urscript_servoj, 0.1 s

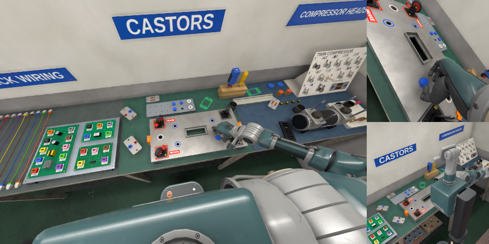R joints -20 73 -21 118 42 -27 15, 367 -261 59, 0 0 -100, 87 50 0, 16, tips 17 25 106, 17 69 108, 6 43 74, -10 40 66, -21 39 60. Torso joints 793. Base. Head -10 60. Camera 127 -7 717, 49 -9 -87, -17 -98 0
servoj([-0.3466, 1.2670, -0.3734, 2.0612, 0.7297, -0.4754, 0.2664])
rq_move(213)
set_thumb([0.017, 0.025, 0.106])
set_index([0.017, 0.069, 0.108])
set_middle([0.006, 0.043, 0.074])
set_ring([-0.010, 0.040, 0.066])
set_little([-0.021, 0.039, 0.060])
set_torso([0.793])
set_base([0.000, 0.000, 0.0000])
set_head([-0.1751, 1.0459])

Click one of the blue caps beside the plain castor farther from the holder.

servoj([-0.3452, 1.2655, -0.3757, 2.0577, 0.7308, -0.4731, 0.2634])
rq_move(226)
set_thumb([0.017, 0.029, 0.106])
set_index([0.017, 0.064, 0.108])
set_ring([-0.010, 0.040, 0.065])
set_head([-0.1732, 1.0445])
